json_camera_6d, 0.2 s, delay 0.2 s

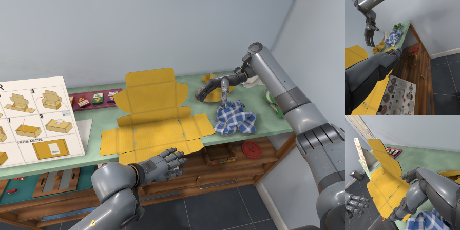R 152 -63 659, -47 88 -6, -67 -31 67, 96, tips 17 -13 122, 29 107 123, 6 107 125, -18 107 121. L -34 219 563, 12 60 79, -73 59 -34, 28, tips 57 -103 74, 33 -143 96, 6 -153 102, -22 -144 97. Base. Camera 1394, 0 -68 -73
{"right": {"position": [0.152, -0.063, 0.659], "rotation": [-0.574, -0.355, -0.738, -0.670, -0.314, 0.672], "gripper": 0.096, "thumb": [0.017, -0.013, 0.122], "index": [0.029, 0.107, 0.123], "middle": [0.006, 0.107, 0.125], "ring": [-0.018, 0.107, 0.121]}, "left": {"position": [-0.034, 0.219, 0.563], "rotation": [0.673, 0.541, -0.505, -0.731, 0.592, -0.340], "gripper": 0.028, "thumb": [0.057, -0.103, 0.074], "index": [0.033, -0.143, 0.096], "middle": [0.006, -0.153, 0.102], "ring": [-0.022, -0.144, 0.097]}, "base": [0.000, 0.000, 0.000]}

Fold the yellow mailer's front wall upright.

{"right": {"position": [0.168, -0.021, 0.657], "rotation": [-0.446, 0.237, -0.863, -0.885, -0.262, 0.385], "gripper": 0.096, "thumb": [0.017, -0.013, 0.122], "index": [0.029, 0.107, 0.123], "middle": [0.006, 0.107, 0.125], "ring": [-0.018, 0.107, 0.121]}, "left": {"position": [-0.026, 0.266, 0.588], "rotation": [0.717, 0.509, -0.475, -0.687, 0.633, -0.357], "gripper": 0.028, "thumb": [0.058, -0.103, 0.075], "index": [0.033, -0.143, 0.096], "middle": [0.006, -0.152, 0.102], "ring": [-0.022, -0.144, 0.097]}, "base": [0.000, 0.000, 0.000]}
